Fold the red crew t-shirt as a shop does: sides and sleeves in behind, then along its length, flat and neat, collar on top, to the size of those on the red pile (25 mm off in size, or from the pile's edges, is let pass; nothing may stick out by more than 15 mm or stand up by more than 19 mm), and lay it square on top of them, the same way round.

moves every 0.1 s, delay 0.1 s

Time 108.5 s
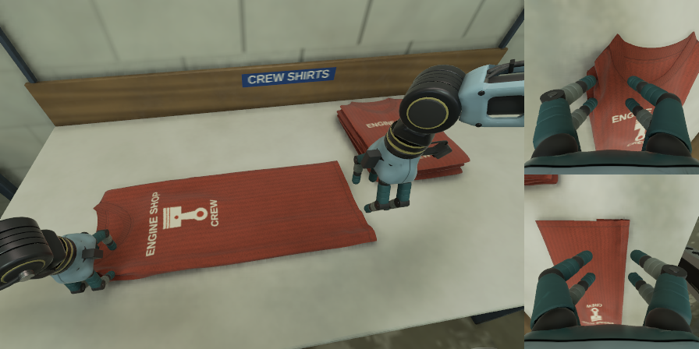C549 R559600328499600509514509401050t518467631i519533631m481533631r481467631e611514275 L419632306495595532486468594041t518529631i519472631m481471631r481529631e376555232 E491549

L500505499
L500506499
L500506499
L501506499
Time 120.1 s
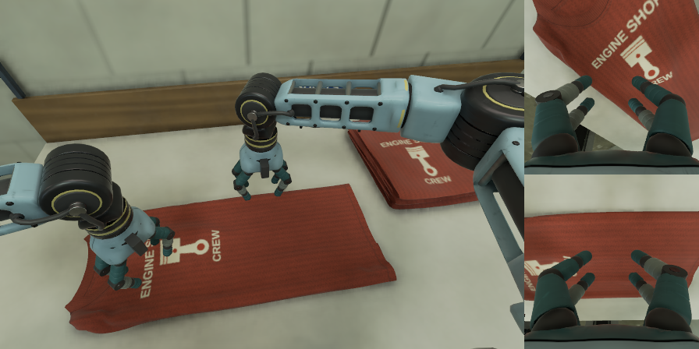C549 R503611340501600500599499515051t518466631i519534631m481534631r481466631e574546312 L453611298500600500560500580052t518534631i519466631m481466631r481534631e385550261 E491549

R480511500 L535507496500519500500
R481511500 L535508497500519500500
R482511500 L533508497501519500500
R483510500501501501500 L531508497501519499500
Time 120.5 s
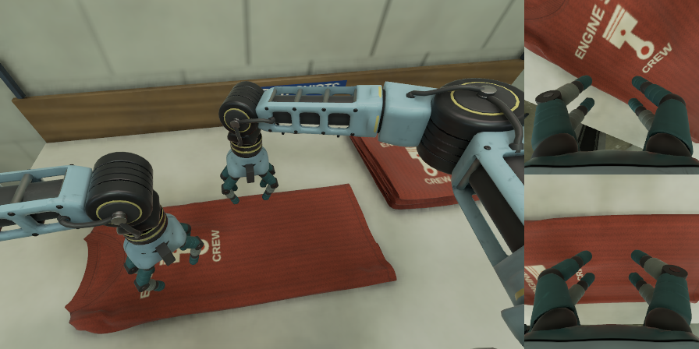C549 R496615341501600499599499515051t518466631i519534631m481534631r481466631e567548313 L464613297499600500576501565052t518534631i519466631m481466631r481534631e392552271 E491549

R484510499 L529508497500520499500e522503521
R486510499 L527509497500520499500e521501519
R487510499 L526510498500519500500e520503518
R488511500 L525511499501518500500e522505517
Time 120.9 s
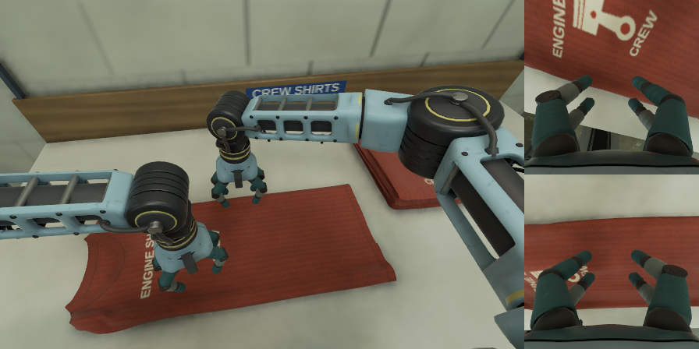C549 R491619341500600500599500514051t518466631i519534631m481534631r481466631e562550313 L474617296500600500589500545052t518534631i519466631m481466631r481534631e400553279 E491549

R486513500 L528514499500516500500
R485516500 L530518499500515499500
R485516500 L529520499500513499500
R488514500 L524519499501512499500
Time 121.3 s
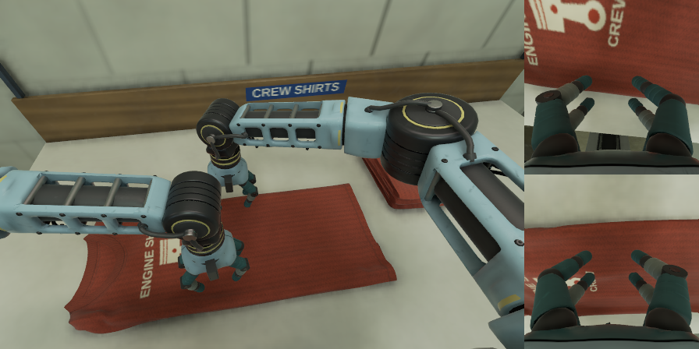C549 R486624341500600500599500514051t518466631i519534631m481534631r481466631e556553313 L484622296500600500596501527052t518534631i519466631m481466631r481534631e408555285 E491549

R492511499 L517516499501510499500
R496507499 L510513499501508499500
R499504499 L505508498500505500500
hold
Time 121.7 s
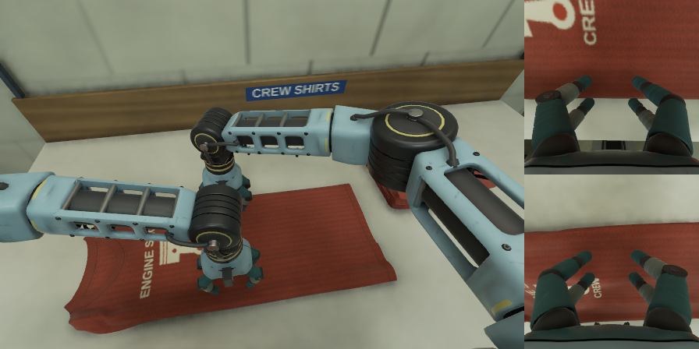C549 R483628341500600500599500514051t518466631i519534631m481534631r481466631e552555312 L489627296500600500599500515052t518534631i519466631m481466631r481534631e415558288 E491549

hold
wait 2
R500500499 L500501500
R500503499 L500503500
R500505499 L500505500
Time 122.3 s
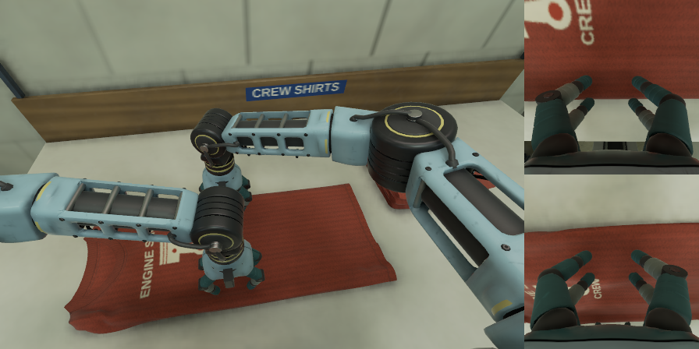C549 R483628341500600500599500514051t518466631i519534631m481534631r481466631e552556312 L490628296500600500599500514052t518534631i519466631m481466631r481534631e415559288 E491549

R501506499 L500506499
R501506499 L500507499
R501506500 L500507499
R500507500 L500507499
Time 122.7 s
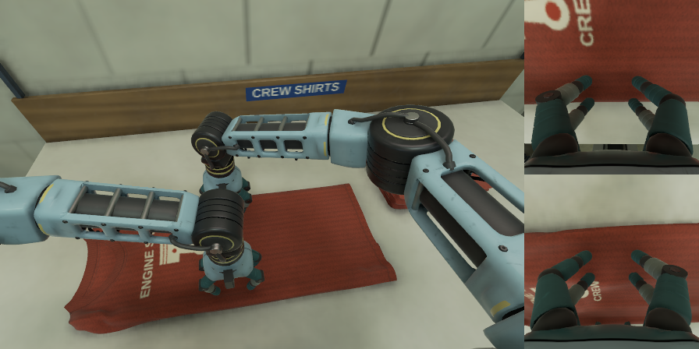C549 R483630341500600500599500514051t518466631i519534631m481534631r481466631e552557312 L489630296500600500599500514052t518534631i519466631m481466631r481534631e415560288 E491549

R500507500500499500500 L500507499
R500507499 L500507499
R501506499 L500507500
R501506499 L500506500
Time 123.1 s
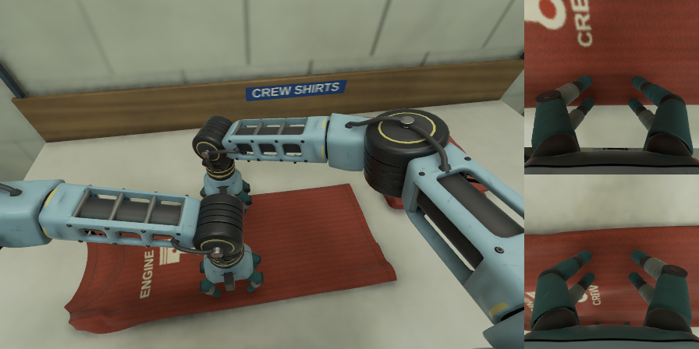C549 R483633342500600500599500515051t518466631i519534631m481534631r481466631e551558311 L489633296500600500599500514052t518534631i519466631m481466631r481534631e416561288 E491549

R501506499 L501506500
R500505499 L501505499501500499500
hold
hold
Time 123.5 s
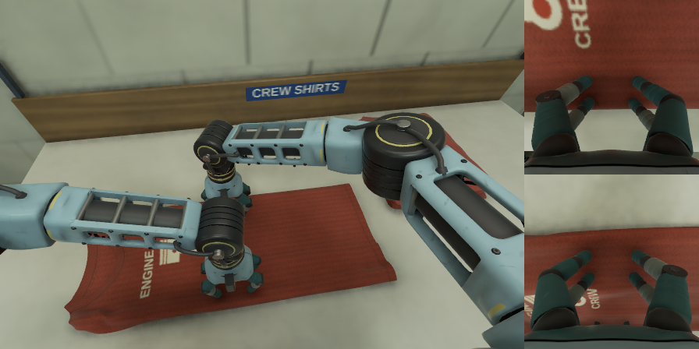C549 R483635341500600500599500515051t518466631i519534631m481534631r481466631e550559311 L489635297500600500599500514052t518534631i519466631m481466631r481534631e416562288 E491549

hold
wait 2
R501501499 L500501499
R501502499 L500502499
R501503499 L500503499
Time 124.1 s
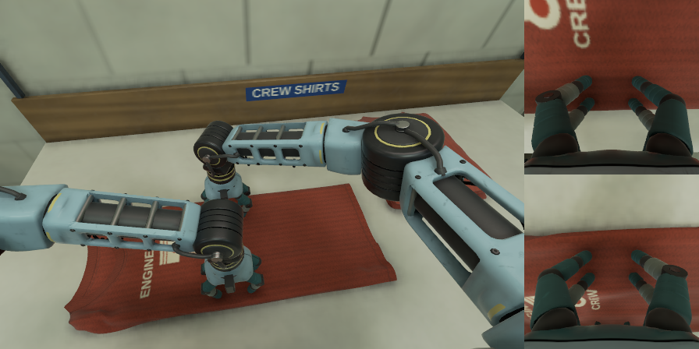C549 R483635342500600500599500515051t518466631i519534631m481534631r481466631e550559311 L489635297501600501599499514052t518534631i519466631m481466631r481534631e416562288 E491549

R500503499 L500503500
R500503499 L500503500
R500503499 L500503499
R501503499 L501503499
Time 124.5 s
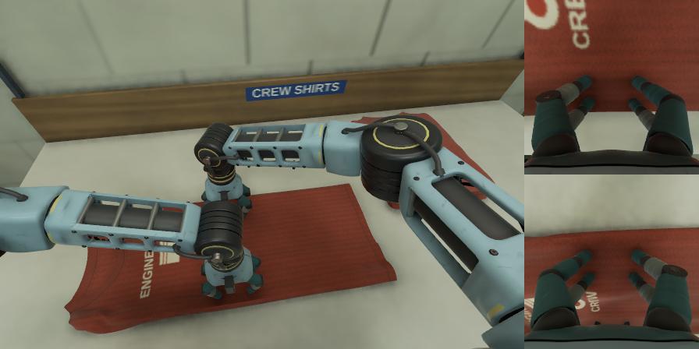C549 R483637342500600500599500515051t518466631i519534631m481534631r481466631e550560311 L489636297501600500599499514052t518534631i519466631m481466631r481534631e416563288 E491549

R501503499 L501503499
R501504499 L501503499
L500504499
L500503499r500501500
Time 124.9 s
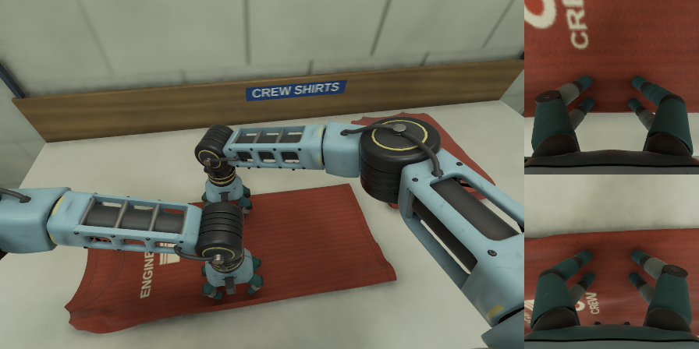C549 R483637342500600500599500515051t518466631i519534631m481534631r481466631e550561311 L489637297501600501599499514052t518534631i519466631m481466631r481534631e416563288 E491549

Lt501500500
Rt501499501
Ri500501501r500499501
Rm500501501 Li500499501r500501501
L500502500
hold
Rt500505500i500495500m500495500r500505500 Lt500495500i500505500m500505500r500495500
hold
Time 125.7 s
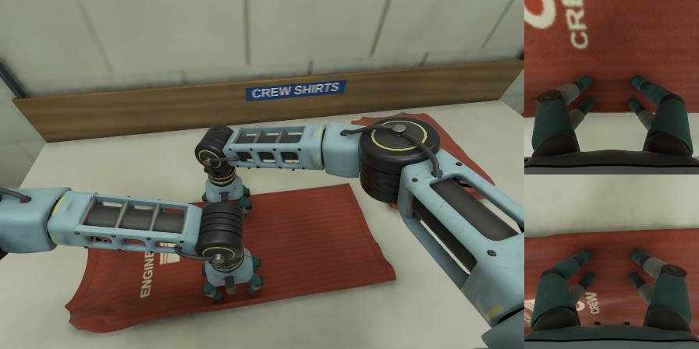C549 R483637342500600500599500515051t519466632i519534631m481534631r481466631e550561312 L489638297500600501599499514052t519534631i519466631m481466631r481534631e416563288 E491549

Rt500505500i500495500m500495500r500505500 Lt500495500i500505500r500495500
Rt500506500i500495500m500495500r500505500 Lt500495500i500505500m500505500r500495500
Rt500506500i500495500m500495500r500505500 Lt500495500i500505500m500505500r500495500
Rt500506500i500494500m500495500r500506500 Lt500495500i500505500m500505500r500495500
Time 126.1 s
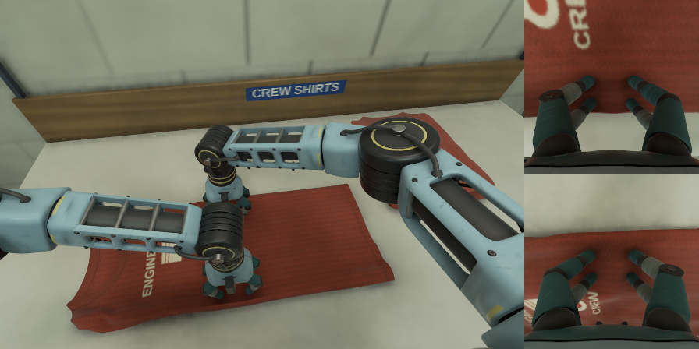C549 R483637342500600500599500515042t519472632i519530631m481530631r481471631e550561312 L489637297501600501599499514042t519528631i519470631m481470631r481529631e416563288 E491549

R501502499t500506500i500494500m500495500r500506500 Lt500495500i500505500m500505500r500495500
Rt500506500i500494500m500494500r500506500 Lt500495500i500505500m500505500r500495500
Rt500506500i500494500m500494500r500506500 Lt500495500i500505500m500505500r500495500
Rt500506500i500494500m500494500r500506500 Lt500495500i500505500m500505500r500495500
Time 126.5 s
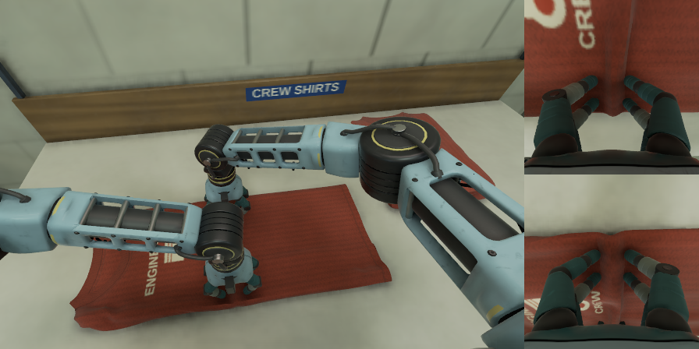C549 R483637342500600500599500515030t519478632i519524631m481524631r481477631e550561311 L489637297501600501599499514033t519523631i519474631m481474631r481524631e416563288 E491549

R501503499t500506500i500494500m500494500r500506500 Lt500495500i500505500m500505500r500495500
Rt500507500i500494500m500494500r500506500 Lt500495500i500505500m500505500r500495500
Rt500507500i500494500m500494500r500506500 Lt500495500i500505500m500505500r500495500
Rt500507500i500494500m500494500r500506500 Lt500495500i500505500m500505500r500495500
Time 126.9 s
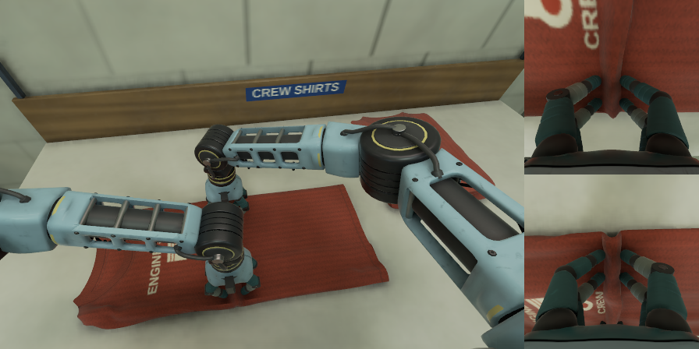C549 R483637342500600500599500515017t519485632i519518632m481518631r481483631e550561312 L489637297501600501599499514022t519518631i519479631m481479631r481519631e416563288 E491549

R501503500t500507500i500494500m500494500r500506500 Lt500495500i500505500m500505500r500495500
Rt500507499i500493499m500494499r500506499 Lt500495500i500505500m500505500r500495500
R501503500t500503499i500493499m500494499r500506499 Lt500495500i500505500m500505500r500495500
Ri500495499m500494500r500506500 Lt500494500i500505500m500505500r500495500
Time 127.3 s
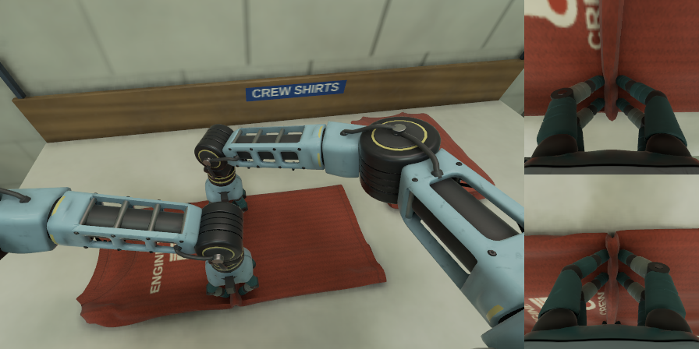C549 R483637342500600500599500515008t519491632i519515632m481514632r481488631e550561312 L489637297501600501599499514013t519513631i519484631m481483631r481514631e416563289 E491549

R501502499i500498499 Lt500494500i500506500m500505500r500495500
Rt500505498i500494498m500495498r500505498 Lt500494500i500506500m500506500r500495500
Rt500517492i500476489m500477488r500522488 Lt500499499i500504499m500506499r500495500
Rt500526484i500463476m500464475r500536475 L500503499i500502499m500507499r500494500
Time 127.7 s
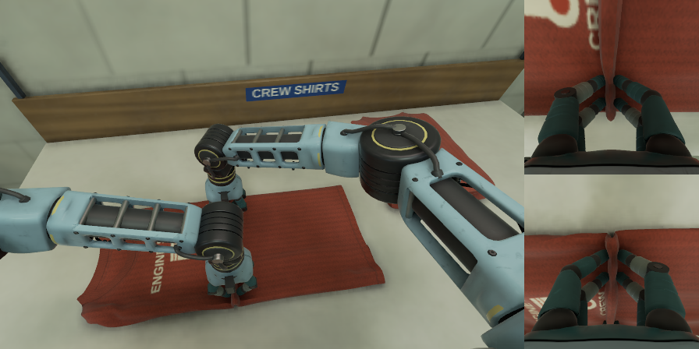C549 R483637342500600500599500515007t519491632i519514632m481513632r481490632e550561312 L489637297501600501599499514008t519509632i519485632m481485632r481511632e416563288 E491549

R501503500t500530480i500458468m500459468r500541467 L500502499m500502499r500496499
Rr500540468 Lt500487495i500517493m500517493r500485493
Rm500460469 Lt500477488i500533481m500532481r500470480
Lt500470480i500542468m500543468r500460467
L500503500
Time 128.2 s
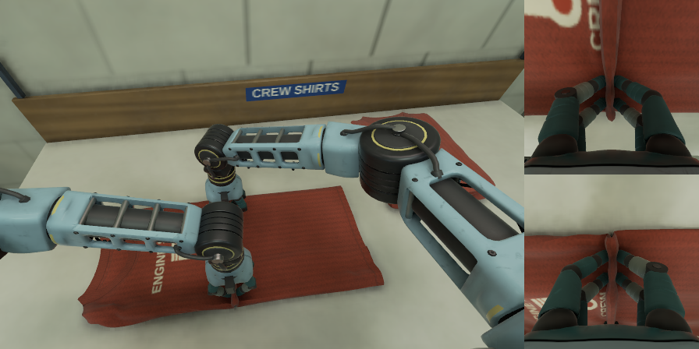C549 R483637342500600500599500515003t519492631i519511631m481511631r481491631e550561311 L489637297501600501599499514003t519508631i519488631m481488631r481508631e416563288 E491549

Li500541469
hold
L500502500
hold
R501503499
hold
L500503499
hold
hold
L500502500
hold
hold
L500503500
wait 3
L500502500
hold
hold
L500503499
hold
hold
R501500500 L500500500
R501497500 L500497500
